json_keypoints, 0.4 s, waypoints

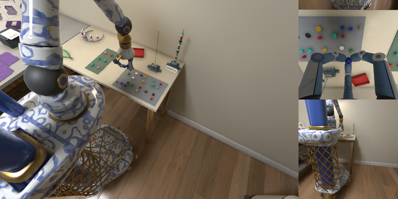R 431 -36 874, 0 0 -100, 51 86 0, 13, tips 0 -14 131, 13 7 131, -13 7 131. Base. Camera -61 -405 1479, 50 21 -84, 47 -88 6
{"arm": {"points": [431.1, -36.2, 994.2, 423.1, -50.2, 874.2, 439.9, -21.5, 874.3], "thumb": [0.0, -14.3, 131.5], "index": [13.2, 7.1, 131.3], "middle": [-12.7, 7.0, 131.4]}, "base": [0.0, 0.0, 0.000]}

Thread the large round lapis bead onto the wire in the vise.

{"arm": {"points": [481.0, -68.9, 1076.1, 476.0, -77.5, 956.1, 486.2, -60.2, 956.1], "thumb": [0.0, -10.2, 128.7], "index": [6.8, 3.7, 127.7], "middle": [-6.4, 3.6, 127.7]}, "base": [-0.1, 0.0, 0.000]}
